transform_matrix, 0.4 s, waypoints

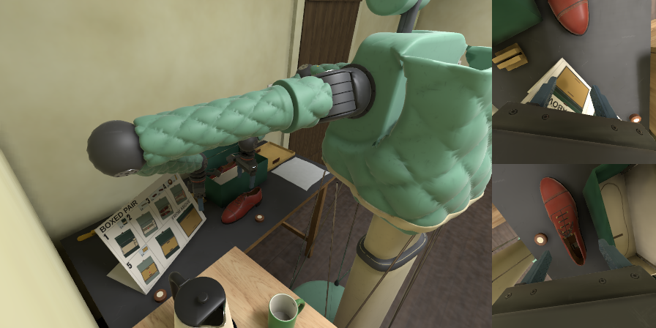R 467 276 964, 1 4 -100, 100 6 1, 90. L 444 519 945, 0 0 -100, -94 34 0, 65. Base. Camera -415 813 1707, 72 -44 -53, -51 -86 1
right matrix: -0.062 0.998 0.009 0.467 0.997 0.062 0.041 0.276 0.041 0.011 -0.999 0.964; gripper: 0.090
left matrix: -0.335 -0.942 -0.002 0.444 -0.942 0.335 -0.004 0.519 0.005 0.000 -1.000 0.945; gripper: 0.065
base: 0.000 0.000 0.000

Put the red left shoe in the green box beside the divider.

right matrix: -0.288 0.958 -0.003 0.454 0.958 0.288 0.000 0.286 0.000 -0.003 -1.000 0.924
left matrix: -0.516 -0.856 0.002 0.343 -0.856 0.516 -0.004 0.627 0.003 -0.004 -1.000 0.915
